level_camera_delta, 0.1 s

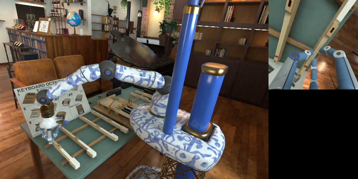R -405 597 662, 0 100 0, -61 0 -79, 23, tips 0 -7 146, 21 14 146, -21 14 145. Base. Camera 650, 3 38 92, 100 -8 0

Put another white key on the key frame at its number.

R516469523500500500485t500513493i496492497m502490497 B500500500
